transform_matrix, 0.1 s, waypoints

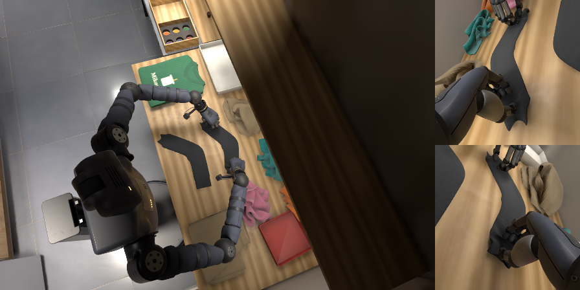R 546 38 775, 0 0 -100, 39 92 0, 20, tips 15 31 123, 21 65 125, 4 67 125, -12 64 122, -28 66 109. L 520 318 775, 1 0 -100, -56 83 -1, 22, tips 15 -30 124, 21 -65 125, 4 -68 125, -12 -65 122, -28 -67 110. Base. Camera 258 -191 2136, 18 27 -95, 92 -38 7
right matrix: -0.922 0.387 0.002 0.546 0.387 0.922 0.004 0.038 0.000 0.004 -1.000 0.775; gripper: 0.020; thumb: 0.015 0.031 0.123; index: 0.021 0.065 0.125; middle: 0.004 0.067 0.125; ring: -0.012 0.064 0.122; little: -0.028 0.066 0.109
left matrix: -0.827 -0.562 0.007 0.520 -0.562 0.827 -0.004 0.318 -0.003 -0.007 -1.000 0.775; gripper: 0.022; thumb: 0.015 -0.030 0.124; index: 0.021 -0.065 0.125; middle: 0.004 -0.068 0.125; ring: -0.012 -0.065 0.122; little: -0.028 -0.067 0.110
base: 0.000 0.000 0.000

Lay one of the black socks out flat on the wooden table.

right matrix: -0.922 0.387 -0.002 0.546 0.387 0.922 0.000 0.037 0.002 -0.001 -1.000 0.772; gripper: 0.047; thumb: 0.014 0.015 0.125; index: 0.021 0.078 0.126; middle: 0.004 0.077 0.126; ring: -0.012 0.075 0.122; little: -0.028 0.078 0.109
left matrix: -0.827 -0.562 0.002 0.520 -0.562 0.827 -0.008 0.319 0.003 -0.008 -1.000 0.773; gripper: 0.047; thumb: 0.015 -0.015 0.124; index: 0.022 -0.078 0.125; middle: 0.004 -0.076 0.125; ring: -0.012 -0.076 0.122; little: -0.028 -0.077 0.109
